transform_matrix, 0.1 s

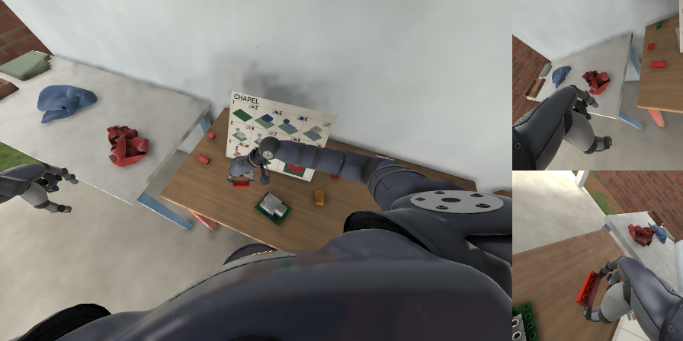R 428 -53 83, 0 1 -100, 28 96 1, 39, tips 15 10 124, 15 82 126, 6 44 63, -10 42 56, -22 41 51. L 398 369 319, 0 1 -100, -100 0 0, 40, tips 15 -9 124, 15 -84 126, 6 -43 74, -10 -40 66, -21 -39 59. Base. Head -17 60. Camera 114 -20 706, 48 -15 -87, -29 -96 0
right matrix: -0.960 0.279 -0.001 0.428 0.279 0.960 0.006 -0.053 0.003 0.006 -1.000 0.083; gripper: 0.039; thumb: 0.015 0.010 0.124; index: 0.015 0.082 0.126; middle: 0.006 0.044 0.063; ring: -0.010 0.042 0.056; little: -0.022 0.041 0.051
left matrix: 0.000 -1.000 -0.002 0.398 -1.000 0.000 0.007 0.369 -0.007 0.002 -1.000 0.319; gripper: 0.040; thumb: 0.015 -0.009 0.124; index: 0.015 -0.084 0.126; middle: 0.006 -0.043 0.074; ring: -0.010 -0.040 0.066; little: -0.021 -0.039 0.059
base: 0.000 0.000 0.000
head: -0.299 1.049

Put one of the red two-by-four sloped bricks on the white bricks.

right matrix: -0.908 0.418 0.000 0.410 0.418 0.908 0.006 -0.074 0.003 0.006 -1.000 0.097; gripper: 0.024; thumb: 0.016 0.028 0.122; index: 0.017 0.065 0.123; ring: -0.010 0.044 0.055; little: -0.022 0.042 0.051
left matrix: 0.000 -1.000 -0.002 0.398 -1.000 0.000 0.007 0.369 -0.007 0.002 -1.000 0.318; thumb: 0.015 -0.009 0.125; index: 0.015 -0.085 0.126; ring: -0.010 -0.040 0.065; little: -0.021 -0.039 0.058
head: -0.296 1.048
